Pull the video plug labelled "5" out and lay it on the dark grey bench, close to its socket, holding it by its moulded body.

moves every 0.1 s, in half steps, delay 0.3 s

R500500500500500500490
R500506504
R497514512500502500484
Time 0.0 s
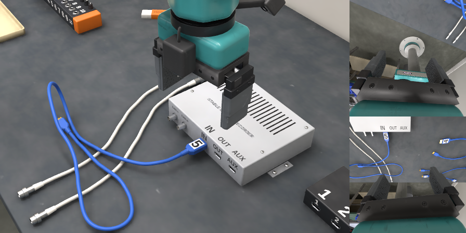C542 R507605371500600500571500430094 L398597413500600500572500431094

R496532529500506500500
R493552543500508500489
R491568553500510500500
R490568555500512500488
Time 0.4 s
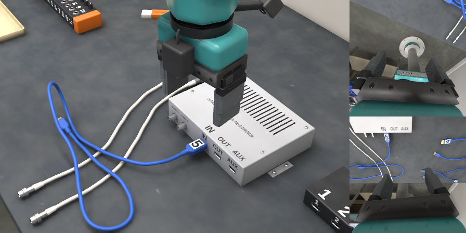C542 R506607373500600500570500429075 L398597413500600500572500431094

R491568553500512500500
R492570550502510499489
R492568545502510499500
R493562538500510500500
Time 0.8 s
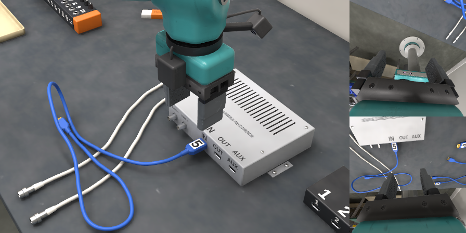C542 R504621384500600499564500423054 L398597413500600500572500431094

R495546527500506500500
R497530517502504499500
R498516510
hold
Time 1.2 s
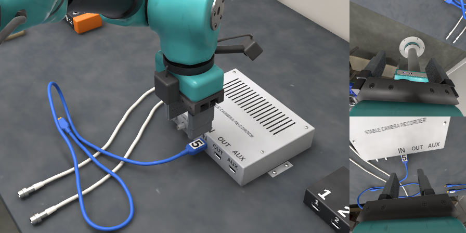C542 R503635393500600499559500419044 L398597413500600500572500431094

hold
hold
R500502500500500500492
R502508499
R504516500
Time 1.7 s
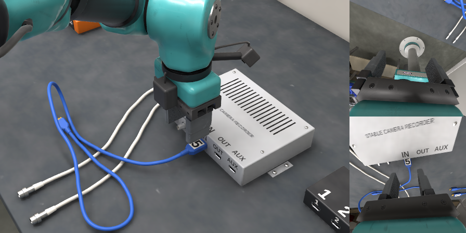C542 R503638395500600500557500418044 L398597413500600500572500431094

R507530501
R510544502498500501500
R507546501
R503540501
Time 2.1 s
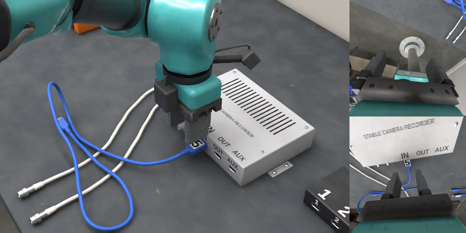C542 R503640395500600500557500418036 L398597413500600500572500431094

R500528500
R500516500
R500508500
hold
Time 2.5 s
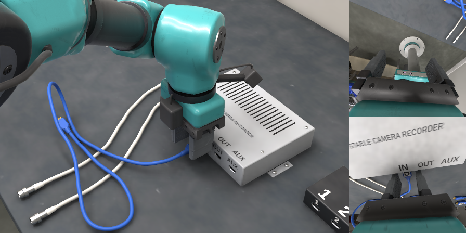C542 R504648395500600499557500418036 L398597413500600500572500431094

hold
R500500500500500500464
hold
hold
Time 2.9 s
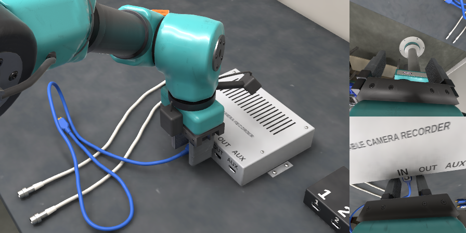C542 R504652395500600499557500418036 L398597413500600500572500431094

hold
hold
hold
hold
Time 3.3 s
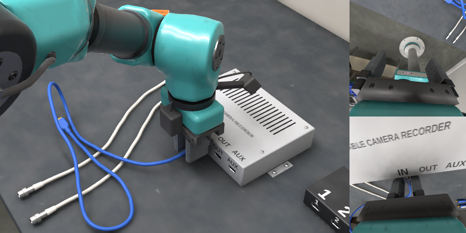C542 R504652395500600500557500418019 L398597413500600500572500431094

hold
R497500499
R496500495
R490500493
R484498490
R477498484
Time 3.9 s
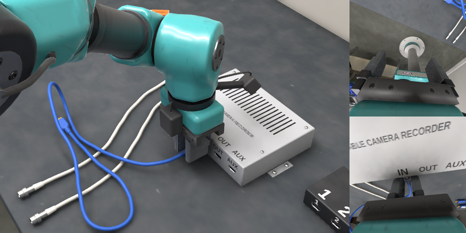C542 R504652395500600500557500418019 L398597413500600500572500431094

R476498482498502501500
R478500481500508500500
R482500480500516500500
R487498482500518500500
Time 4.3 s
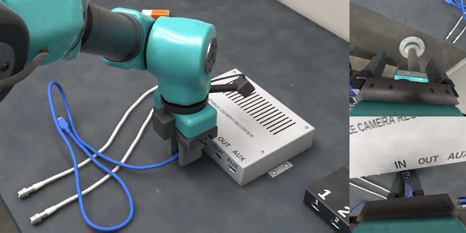C542 R502652393500600500557500418019 L398597413500600500572500431094

R491500485501516502500
R496500491501510502500
R498500496
hold
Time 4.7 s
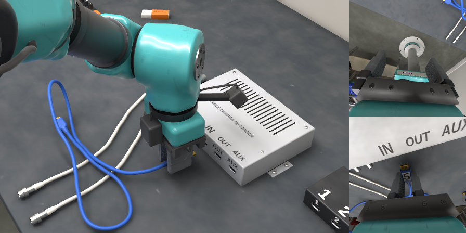C542 R498652389500600499549499413019 L398597413500600500572500431094

hold
hold
R497504499
R497508497
R497510497
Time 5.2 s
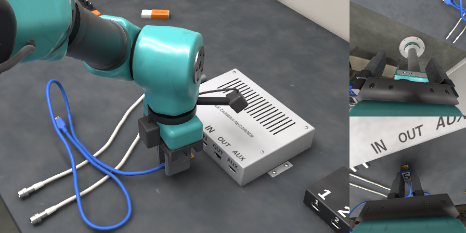C542 R497652388499600500545500411019 L398597413500600500572500431094

R497510497
R497512499
R499512498
R500510500
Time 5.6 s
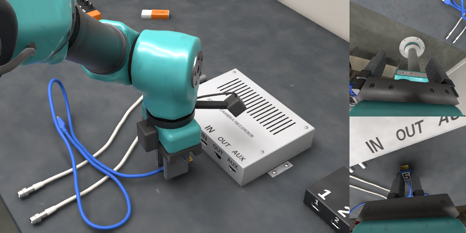C542 R496653387499600500545500411019 L398597413500600500572500431094

R500508500
R500508500
R500500500
hold
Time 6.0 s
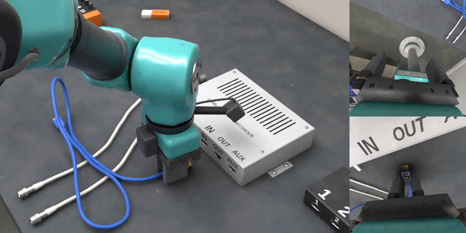C542 R496656387499600500545500411019 L398597413500600500572500431094

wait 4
R500500500500500500519
hold
hold
hold
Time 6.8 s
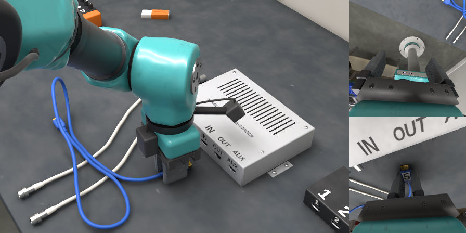C542 R496656387499600500545500411019 L398597413500600500572500431094

hold
hold
R500496500
R500486500
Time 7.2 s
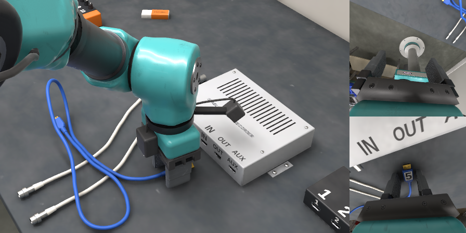C542 R496656387499600500545500411038 L398597413500600500572500431094

R500470500500500500514
R497448499
R494428496500500500527
R484414490
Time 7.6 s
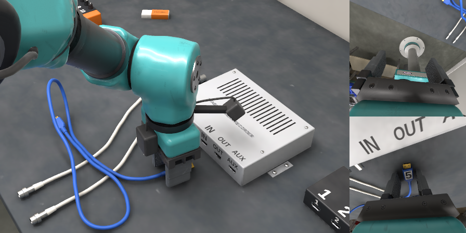C542 R496654387499600500545500411038 L398597413500600500572500431094

R477412484500500500523
R472420482
R475438483498500501519
R482460489
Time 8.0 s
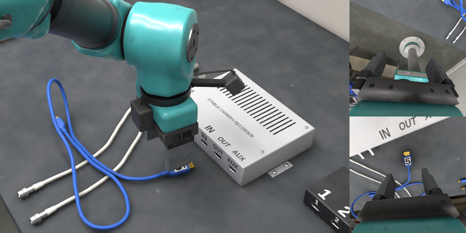C542 R494640386500600500545500411066 L398597413500600500572500431094

R490478493
R498490496
R499498498
hold
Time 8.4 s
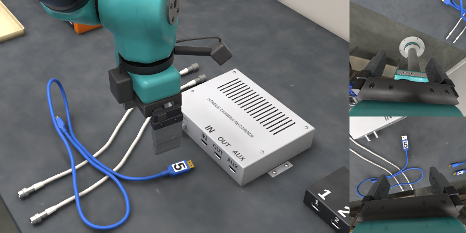C542 R489626383500600500546500411094 L398597413500600500572500431094

hold
hold
hold
hold
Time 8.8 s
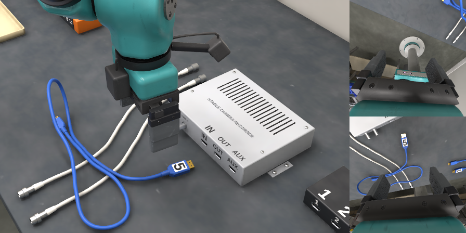C542 R489624382499600499546500411094 L398597413500600500572500431094

hold
hold
hold
hold
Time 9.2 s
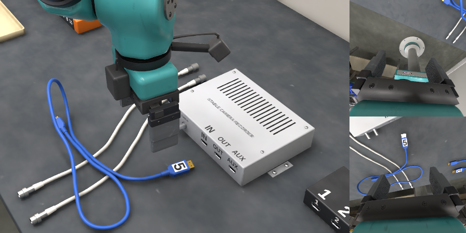C542 R489624382499600499546500411094 L398597413500600500572500431094

hold
hold
hold
hold
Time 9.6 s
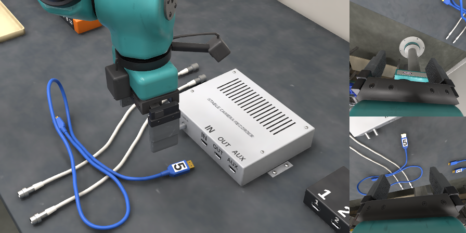C542 R489624382499600499546500411094 L398597413500600500572500431094

done
